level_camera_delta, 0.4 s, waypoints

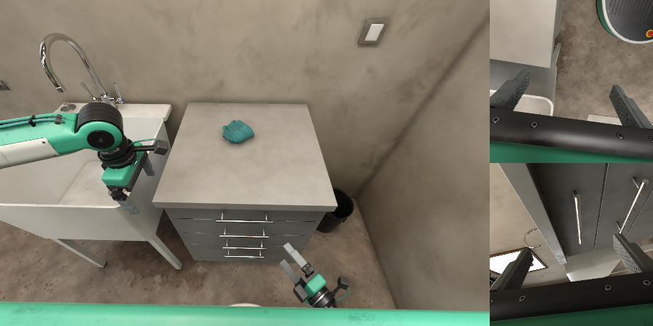R 126 664 205, -56 10 82, 4 100 -9, 110. L -269 456 308, 0 100 -1, -3 -1 -100, 110. Base. Camera 1458, 0 75 66, 100 0 0

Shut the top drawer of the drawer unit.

done
